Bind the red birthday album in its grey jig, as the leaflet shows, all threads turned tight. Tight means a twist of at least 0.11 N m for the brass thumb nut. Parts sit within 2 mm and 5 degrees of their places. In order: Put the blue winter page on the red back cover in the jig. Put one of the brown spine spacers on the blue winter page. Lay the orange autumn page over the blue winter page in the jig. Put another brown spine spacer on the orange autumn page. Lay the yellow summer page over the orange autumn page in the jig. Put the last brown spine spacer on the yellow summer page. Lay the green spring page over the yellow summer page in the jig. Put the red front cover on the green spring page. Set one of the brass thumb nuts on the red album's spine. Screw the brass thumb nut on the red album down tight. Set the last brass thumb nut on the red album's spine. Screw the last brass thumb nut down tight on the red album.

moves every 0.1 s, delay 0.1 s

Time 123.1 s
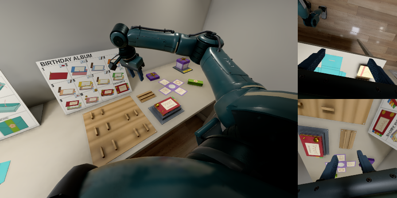C543 R485571369518595525419500558050e549528343 L361561183501600499416500446110e391513252 E467544

B501490500
B501488500
B502486500
B502484500
B502482499
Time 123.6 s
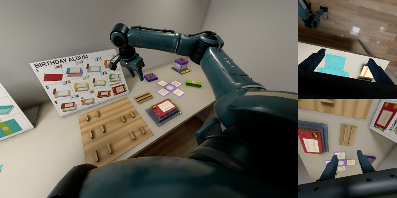C543 R485571369518595525419500558050e549528343 L361561183501600499416500446110e391513252 E467544

B502480499
B503479500
B503477500
B503475500
B503473500
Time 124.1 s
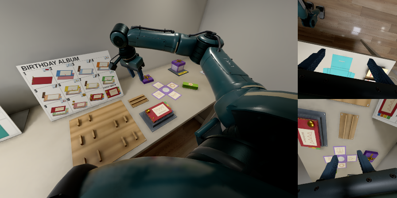C543 R485571369518595525419500559050e549528343 L361561183501600499416500446110e391513252 E467544

B504471500
B504470499
B504469499
B504467500
B504466500
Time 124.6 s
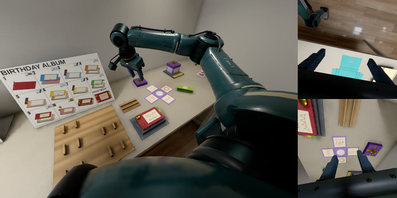C543 R485571369518595525419500558050e549528343 L361561183501600499416500446110e391513252 E467544

B504465499
B504464499
B504463500
B504462500
B505462499
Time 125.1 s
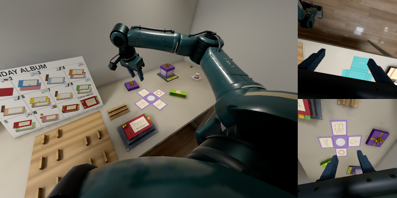C543 R485571369518595525419500558050e549528343 L361561183501600499416500446110e391513252 E467544

B505461499
B505461500
B505460500
B505460499
B504460499
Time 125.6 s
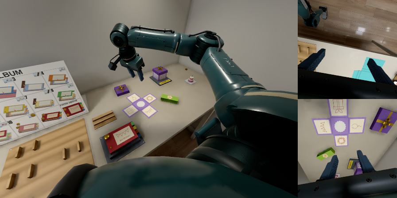C543 R485571369518595525419500558050e549528343 L361561183501600499416500446110e391513252 E467544

B504461500
B505460500
B505461500
B505461499
B505462499
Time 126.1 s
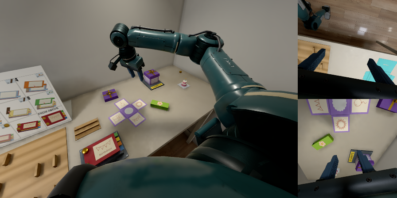C543 R485571369518595525419500558050e549528343 L361561183501600499416500446110e391513251 E467544

B504462499
B504463500
B504464500
B504465500
B504466499
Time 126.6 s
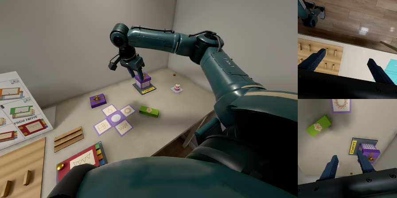C543 R485571369518595525419500558050e547528342 L361561183501600499416500446110e390513250 E467544

B504468499
B504469500
B504470500
B504471500
B503473499
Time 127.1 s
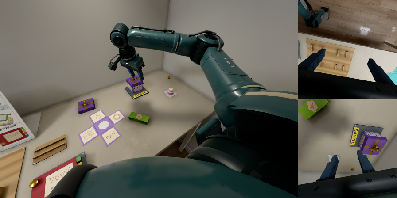C543 R485571369518595525419500558050e549528343 L361561183501600499416500446110e391513252 E467544

B503475500
B503477500
B502479500
B502480499
B502482500
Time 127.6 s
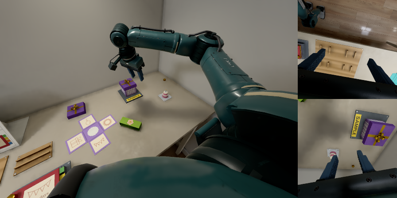C543 R485571369518595525419500558050e549528343 L361561183501600499416500446110e391513252 E467544

B502484500
B502486500
B502488500
B501491500
B501493500
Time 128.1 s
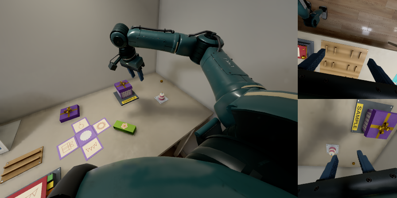C543 R485571369518595525419500558050e549528343 L361561183500600499416500446110e391513251 E467544

B500495500
B500497500
hold
hold
R505503507501499499495
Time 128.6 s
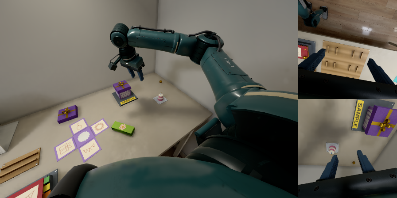C543 R485571369518595525419500558050e549528343 L361561183501600499416500446110e391513252 E467544

R511506516502498499500
R518509525502497499500
R523512532502496498500
R526514537503496498500
R527515539503496498500
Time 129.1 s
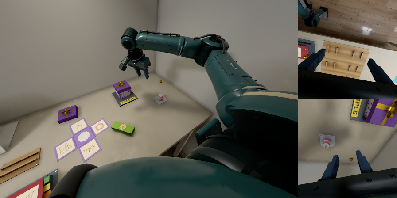C543 R496577383519593530416500554045e556531343 L361561183501600499416500446110e391513252 E467544

R528515539502496499500e515505498
R528515539502496499500e512502498
R527516538503496499500
R526519537503496499500
R525524535503497499500
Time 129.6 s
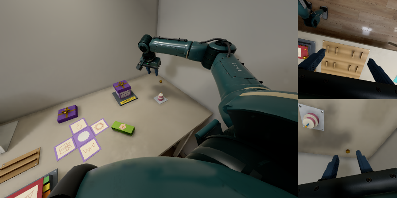C543 R511586404519592535412500547045e562534342 L361561183501600499416500446110e391513252 E467544

R523528532502499499500
R521530529501500499500
R518529525
R513522519
R509514513
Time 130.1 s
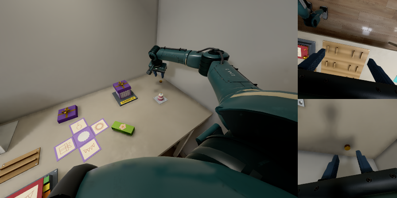C543 R522601420520591537411500546045e559542342 L361561183501600499416500446110e391513251 E467544

R504507506
hold
hold
hold
R501508504500500500492
R503516507
